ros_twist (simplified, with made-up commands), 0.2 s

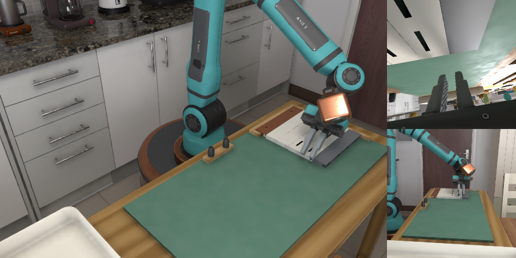R 492 300 798, 58 -44 -68, 60 80 0, 14. Camera 1279 53 1377, -83 -7 -55, -7 100 -1

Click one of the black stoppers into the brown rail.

twist: {linear: {x: -0.057, y: -0.190, z: 0.084}, angular: {x: 0.15, y: 0.23, z: 0.47}}
gripper: {position: 0.036}
